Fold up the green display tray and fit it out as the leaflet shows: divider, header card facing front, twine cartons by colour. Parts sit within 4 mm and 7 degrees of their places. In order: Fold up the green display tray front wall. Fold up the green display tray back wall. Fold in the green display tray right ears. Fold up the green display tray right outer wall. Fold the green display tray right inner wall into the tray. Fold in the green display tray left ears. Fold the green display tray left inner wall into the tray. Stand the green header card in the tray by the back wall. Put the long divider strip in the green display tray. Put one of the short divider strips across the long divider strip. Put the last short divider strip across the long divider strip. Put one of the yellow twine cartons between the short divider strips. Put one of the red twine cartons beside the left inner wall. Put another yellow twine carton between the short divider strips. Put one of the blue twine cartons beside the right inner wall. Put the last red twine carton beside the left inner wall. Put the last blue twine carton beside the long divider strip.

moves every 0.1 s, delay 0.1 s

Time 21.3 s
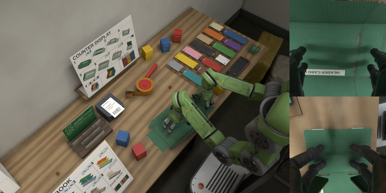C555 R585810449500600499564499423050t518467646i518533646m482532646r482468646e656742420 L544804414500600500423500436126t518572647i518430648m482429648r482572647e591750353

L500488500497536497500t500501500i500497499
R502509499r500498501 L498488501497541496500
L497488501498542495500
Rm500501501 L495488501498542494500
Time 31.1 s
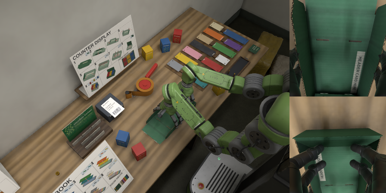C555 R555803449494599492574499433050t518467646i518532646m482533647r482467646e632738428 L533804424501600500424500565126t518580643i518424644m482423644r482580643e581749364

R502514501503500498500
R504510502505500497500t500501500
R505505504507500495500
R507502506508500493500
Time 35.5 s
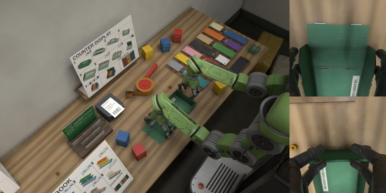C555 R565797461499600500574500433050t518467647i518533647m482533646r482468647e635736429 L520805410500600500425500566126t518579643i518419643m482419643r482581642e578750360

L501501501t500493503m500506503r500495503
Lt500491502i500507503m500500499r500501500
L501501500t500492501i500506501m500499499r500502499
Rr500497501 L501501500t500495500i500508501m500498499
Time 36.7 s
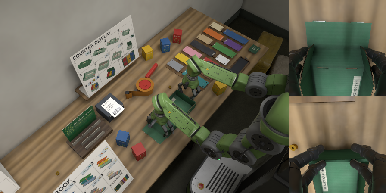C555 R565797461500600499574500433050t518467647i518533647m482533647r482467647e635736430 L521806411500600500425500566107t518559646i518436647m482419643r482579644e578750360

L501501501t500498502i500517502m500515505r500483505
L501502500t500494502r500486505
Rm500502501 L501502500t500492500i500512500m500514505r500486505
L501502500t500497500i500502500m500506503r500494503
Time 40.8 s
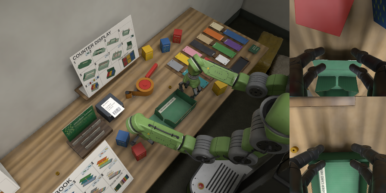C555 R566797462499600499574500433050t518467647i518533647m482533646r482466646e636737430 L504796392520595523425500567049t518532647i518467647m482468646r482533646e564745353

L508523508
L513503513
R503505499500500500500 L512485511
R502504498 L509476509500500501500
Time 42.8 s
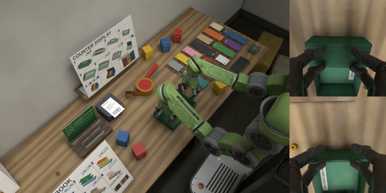C555 R565797461499600499575500433050t518467647i518533647m482533646r482467647e636737430 L532795423507599508425500566050t518533647i518467647m482467647r482533646e580747363

L503503502m500499500
R502504498 L498504496
R502503498 L496504494
R502500498 L496503495
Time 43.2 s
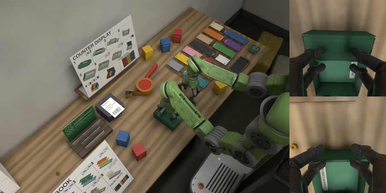C555 R565797461499600499574500433050t518467647i518533647m482533647r482467647e636737429 L534796425507599508425500566049t518533647i518467647m482467646r482533646e580747363

R501495498r500502500 L498503498
R498492495m500502501 L501503500
R492493490m500499500r500500499 L502503500
R491500488r500499500 L502505500
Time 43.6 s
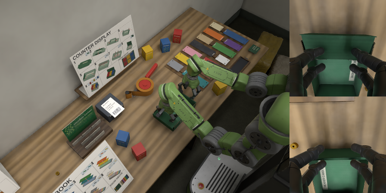C555 R564795459500600499574500433050t518467647i518533647m482534647r482468647e635736429 L533797424507599508425500566051t518533647i518466646m482467646r482533646e580747363

R494509492m500499499r500499500 L502507501
R498520497 L504512502
R500527500 L506519504
R501527502501500500500 L506524504500500500500i500501501
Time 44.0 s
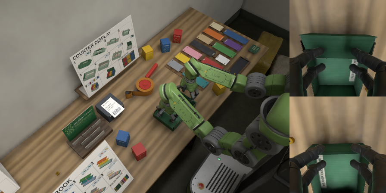C555 R562801456500600499575500433050t518467647i518533647m482533647r482467647e633738429 L534798425506600508425500566050t518533646i518467646m482467646r482533646e580747364

R502520503502500499500 L504524501
R503511502503500498500 L501516500499500502500
R504504501503500498500 L500511497497500504500
L498506496495500506500
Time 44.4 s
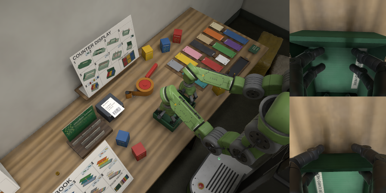C555 R562808458502600501575499433050t518467647i518533647m482533647r482467647e633739429 L535807426506600506425501566050t518533647i518467647m482467646r482533646e581749364

L496502494493500507500
R502499502501500499500 L494500493493500507500
R503498503503500498500 L493499492494500506500
R503499503503500498500 L493500491
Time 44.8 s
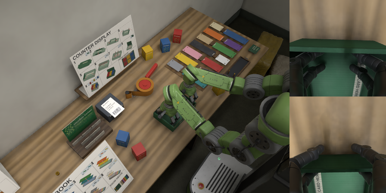C555 R563808458503600503575500433050t518467647i518533647m482533647r482467647e633739429 L533809424497600497425500566050t518533647i518467647m482467646r482533646e582749365

R503501502m500499500 L495501491
R504503502 L496502492499500501500
R505504503 L497504494t501500500
R505504504 L498504495
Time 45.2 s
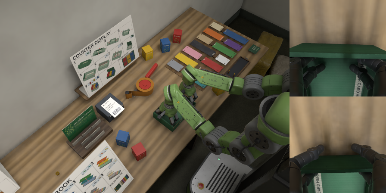C555 R563808458505600505574500433050t518467647i518533647m482533647r482467647e632739428 L531809422494600495425499566050t518533647i518467647m482467646r482533646e582749365

R504504503
R503503502499500501500 L501500498501500499500m500500501
R501501499495500504500 L506496504504500496500t502500500
R500488498494500505500r500499500e506495502 L508483507505500495500e499500500
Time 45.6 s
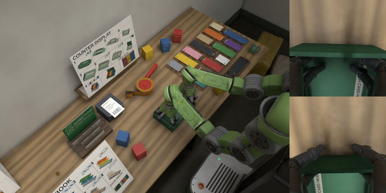C555 R562808458504600505574500433050t518467647i518533647m482533646r482467647e632739428 L531810423495600495425500566050t518533647i518467647m482467646r482533646e582749365

R499465498 L506463505504500497500t501500500e497499502
R502459500 L500458499t499500500e496496503
R507471504m500501500e499493501 L496471493e495494502
R508488507e502497502 L494488491e497497501
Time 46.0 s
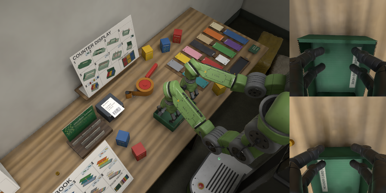C555 R563797458499600500574500433050t518467647i518533647m482532646r482466647e635735429 L533796424499600501425499566050t519533647i518467647m482467647r482533646e581748364

R506500507r500501500 L494500492e496500500
R505506505 L495506496e498501500
R502508502 L498509498
R501507500 L501507499
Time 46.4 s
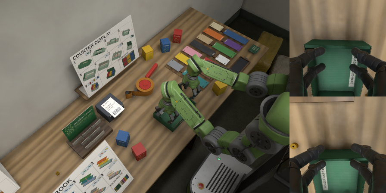C555 R565796460500600499574500433050t518467647i518533647m482533646r482467647e636735429 L530796422500600500425500566050t518533647i518467647m482467647r482533646e580748364

hold
R502492499t500506500i500494500m500494500r500505500 L501493499t500494500i500505501m500506500r500495500
R501474499t500511500i500488500m500489501r500511501 L501474499t500488500i500510501m500512500r500489500
R500467500t500512500i500487500m500488500r500512500 L500467500t500488500i500512500m500513500r500488500
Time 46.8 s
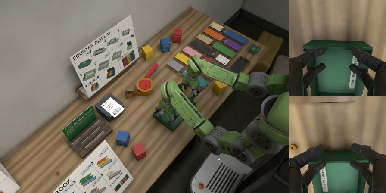C555 R565797460500600499574500433048t518468647i518533647m482532646r482468647e636735429 L531797421500600500425500566048t518532647i518468646m482467647r482532646e580748364

R501481499t500504500i500492500m500492500r500508500 L501480499i500508500m500508500r500492500
Rt500505499i500493498m500494498r500507498 Lt500496499i500507498m500507498r500494499
R501499499t500503500i500497500m500498500r500503500 Lt500498500i500502500m500503500r500499500
Rt500502499i500497499m500498499r500502499 Li500502500m500503500r500499500
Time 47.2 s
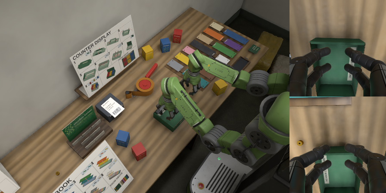C555 R565788460500600500574500433024t518479646i518520646m482520646r482480646e635733429 L531788421499600500425499566024t518520646i518480646m482480646r482521646e580746365

Rt500504498i500493498m500493498r500506498 Lt500496499i500506499m500506499r500494499
R508496506t501500500i500499500m500500501r500501500 L500495494t500499500i500501500m500501500r500499500
R523489519t500504499i500494498m500495499r500506499 L498488484t500496499i500506499m500506498r500494499
R534483528t500509498i500489496m500490497r500511497 L497483477t500501501i500498501m500498501r500500501
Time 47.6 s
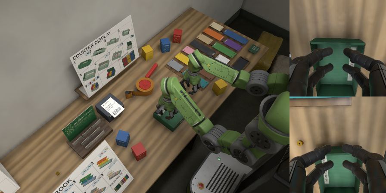C555 R566788461500600499574500433017t518482645i518515645m482517645r482484645e636733430 L530788421500600500425500566018t518517646i518483646m482484646r482518646e580746364

R537481530t500499500i500500501m500499500r500500501 L497482474
R529486524t500497502i500506503m500504502r500495502 L498486479r500502501
R514493512i500509503m500507503 L499493490i500499500m500498500
Le499490500
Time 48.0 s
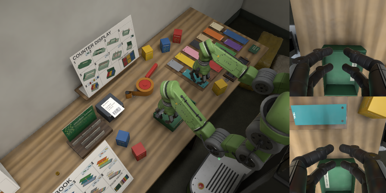C555 R579781473499600499574500433013t518484645i518513645m482514645r482486646e643730431 L529781411499600501425499566020t518518647i518482647m482483647r482517647e581745360

hold
hold
R502500499 L501499499500500500500
hold
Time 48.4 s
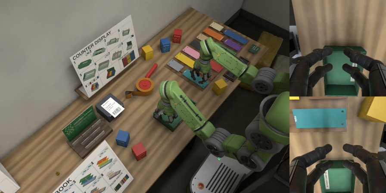C555 R580781474500600499574500433020t518482647i518518646m482518647r482482647e643730431 L528781411500600500425500566020t518518647i518482646m482482646r482518647e581743360

B502501501
B508505503
B515510506
R497500500 B523516510
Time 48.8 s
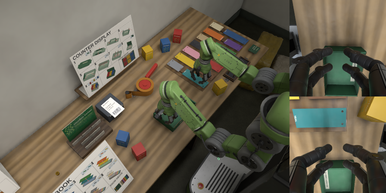C555 R578781474499600499575500434020t518482647i518518646m482518647r482482647e639730431 L527780410499600500425500566020t518518647i518482646m482482646r482518647e577743360

B531521514
B538525517
B544529519
B548532521
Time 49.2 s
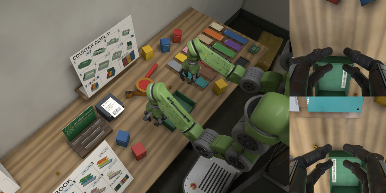C555 R560781473500600499577500436020t518482647i518518646m482518647r482482647e624730432 L511780407500600500422500563020t518518647i518482646m482482646r482518647e565743358

B552535522
B554536524
B555537525
B555538525
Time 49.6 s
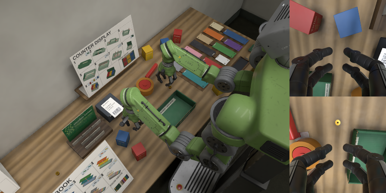C555 R523781468500600499582500442020t518482647i518518646m482518647r482482647e586730433 L479781400500600500418500557020t518518647i518482646m482482646r482518647e533743354

B554537523
B552535522
B549532521
B544529520
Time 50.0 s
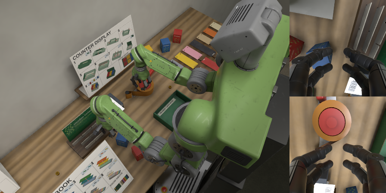C555 R492781462500600499585500447020t518482647i518518646m482518647r482482647e562730431 L453781391500600500415500552020t518518647i518482646m482482646r482518647e514743350

B538525517
B531521514
B524516510
B516511507
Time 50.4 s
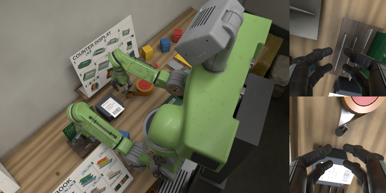C555 R468781456500600500587499452020t518482647i518518646m482518647r482482647e539730428 L432781383500600500412500548020t518518647i518482646m482482646r482518647e495743345

B508505504
hold
hold
hold
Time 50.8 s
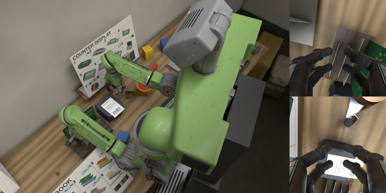C555 R462781454500600500588500453020t518482647i518518646m482518647r482482647e534730427 L427781380500600500411500546020t518518647i518482646m482482646r482518647e490743343

hold
hold
hold
hold
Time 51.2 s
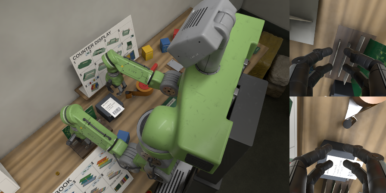C555 R462781454500600499588500453020t518482647i518518646m482518647r482482647e533730428 L427781381500600500411500547020t518518647i518482646m482482646r482518647e490743344

hold
hold
hold
R486490486 L494499484
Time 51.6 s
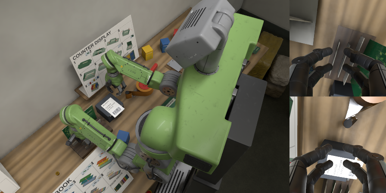C555 R462781454500600499588500453020t518482647i518518646m482518647r482482647e533730428 L427781381500600500411500546020t518518647i518482646m482482646r482518647e490743343

R470480472500501500500e488496500 L486499469e498495491
R463474465500504500500 L483500461
R464473464500507500500 L484500461
R465474464500508500500 L484499461
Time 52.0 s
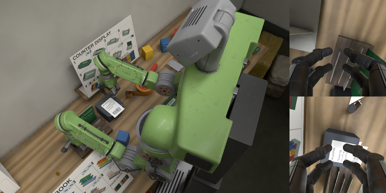C555 R452774445500600500587500451020t518482647i518518646m482518647r482482647e525727427 L423780371500600500411500547020t518518647i518482646m482482646r482518647e490742340

R466476465500508500500 L486498465
R465480464500508500500 L492499478
R465485462500507501500
R465491461500507501500
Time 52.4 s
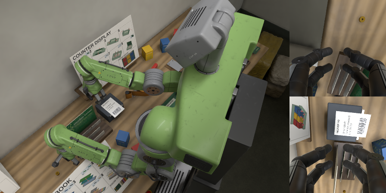C555 R437765430501600500580499441020t518482647i518518646m482518647r482482647e511720423 L417781357500600501411500547020t518518647i518482646m482482646r482518647e487742337

R465497460499507501500
R465503459499505501500
R468507461
R481505475500501502500
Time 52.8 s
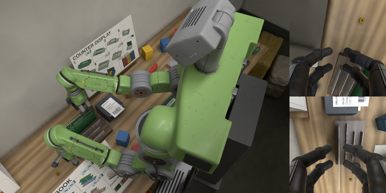C555 R421763413502600500575499433020t518482647i518518646m482518647r482482647e496715416 L417780357500600500411500547020t518518647i518482646m482482646r482518647e487742337

hold
hold
hold
hold
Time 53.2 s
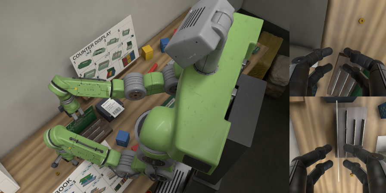C555 R416765406500600501574500433020t518482647i518518646m482518647r482482647e492714413 L417781357500600500411500546020t518518647i518482646m482482646r482518647e488742337

hold
R501500501 L501499500
R502500501
hold
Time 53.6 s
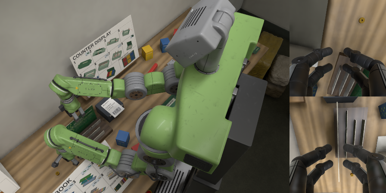C555 R416765407500600500574500433020t518482647i518518646m482518647r482482647e493714413 L417780357500600500411500546020t518518647i518482646m482482646r482518647e488742337

hold
hold
R502502501499500500500
R503506501
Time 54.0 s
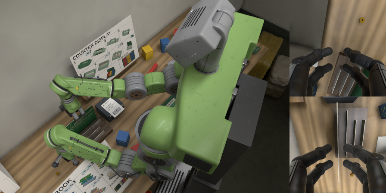C555 R416765407500600500574500433020t518482647i518518646m482518647r482482647e493715413 L417780357500600500411500546020t518518647i518482646m482482646r482518647e488742337

R503514501
R502521500
R502524500
R501524500
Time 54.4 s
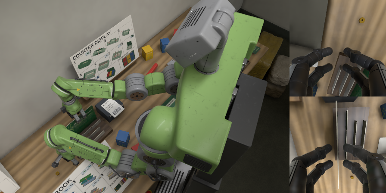C555 R417771407500600500574499433020t518482647i518518646m482518647r482482647e493717414 L417780357500600500411500547020t518518647i518482646m482482646r482518647e488742337

R502525500
R502523500
R502515500
hold
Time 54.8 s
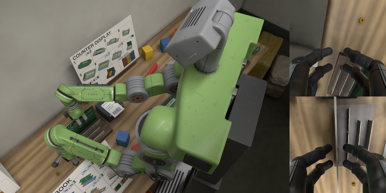C555 R417781407501600500574499433020t518482647i518518646m482518647r482482647e494721413 L417780357500600500411500547020t518518647i518482646m482482646r482518647e488742337

hold
hold
hold
Rt500503500i500498500m500497500r500503500
Rt500506500i500496500m500495500r500505500
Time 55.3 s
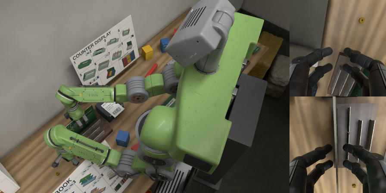C555 R417783406500600500574500433020t518482647i518518646m482518647r482482647e494722413 L417780357500600500411500547020t518518647i518482646m482482646r482518647e488742337

Ri500496500m500495500r500505500
Rt500506500i500495500m500495500r500505500
Rt500506500i500495500m500495500r500505500
Rt500506500i500495500m500495500r500505500
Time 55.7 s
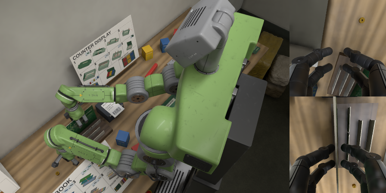C555 R417783407500600500574500433008t518489647i518513646m482513647r482488647e494722413 L417780357500600500411500547020t518518647i518482646m482482646r482518647e488742337

Rt500506500i500495500m500494500r500505500
Ri500495500m500494500r500506500
Rt500501500i500495500m500499500
Rt500506497i500494497m500493496r500506497
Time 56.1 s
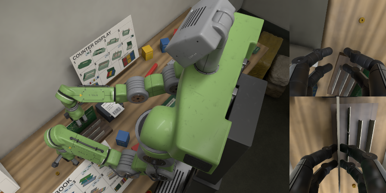C555 R417783407500600500574500433000t518494648i518509647m482509648r482493647e494722413 L417780357500600500411500547020t518518647i518482646m482482646r482518647e488742337

Rt500515492i500483490m500481489r500517490
Rt500522487i500472483m500470482r500527482
R501497501t500523486i500470481m500468480r500529481
R502486501m500469481r500528482
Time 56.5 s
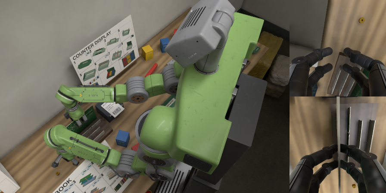C555 R417783407500600500574500433000t518495646i518507646m482507646r482495645e494722413 L417780357500600500411500547020t518518647i518482646m482482646r482518647e488742337

R502473501i500471482
R503459502
R506452505
R515459517
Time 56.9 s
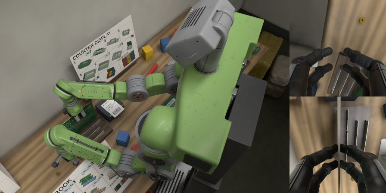C555 R417770407499600499574500433000t518496646i518507646m482507646r482495645e494719414 L417780357500600500411500547020t518518647i518482646m482482646r482518647e488742337

R525473529
R532486538
R535494541
R536498542
